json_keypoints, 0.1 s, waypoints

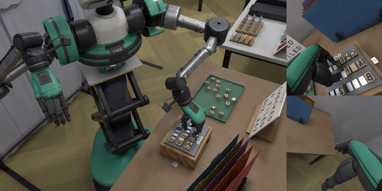R 351 -302 366, 1 0 -100, 100 0 1, 96, tips 15 -12 123, 21 106 124, 4 106 125, -13 107 122, -28 104 102. L 490 128 116, -7 -6 -100, -87 -49 9, 14, tips 15 -26 124, 15 -66 125, 6 -44 72, -10 -41 63, -22 -40 58. Base. Camera 983 -316 954, -64 31 -70, 48 88 -5
{"right": {"points": [350.1, -301.6, 485.9, 292.8, -301.5, 365.6, 408.8, -301.9, 366.3], "thumb": [15.0, -12.1, 123.1], "index": [21.1, 105.7, 124.2], "middle": [4.0, 106.3, 125.3], "ring": [-12.5, 106.7, 121.6], "little": [-28.1, 104.4, 102.2]}, "left": {"points": [498.7, 135.4, 235.9, 475.3, 120.0, 118.0, 504.6, 136.7, 114.9], "thumb": [15.5, -26.2, 124.0], "index": [14.9, -66.0, 125.0], "middle": [6.3, -44.0, 71.6], "ring": [-10.0, -40.6, 63.4], "little": [-21.8, -39.8, 58.1]}, "base": [0.0, 0.0, 0.000]}

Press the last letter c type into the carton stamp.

{"right": {"points": [351.9, -300.7, 485.5, 293.9, -300.6, 365.5, 409.9, -300.6, 365.5], "thumb": [14.9, -12.0, 123.1], "index": [21.1, 105.6, 124.3], "middle": [3.9, 106.3, 125.3], "ring": [-12.6, 106.7, 121.6]}, "left": {"points": [498.7, 134.1, 224.6, 474.0, 119.7, 106.8, 503.9, 136.6, 103.5], "thumb": [15.6, -26.3, 124.1], "index": [15.0, -69.4, 125.4], "middle": [6.4, -43.9, 74.6], "ring": [-10.0, -40.5, 65.9], "little": [-21.6, -38.7, 59.5]}, "base": [0.0, -0.4, 0.000]}
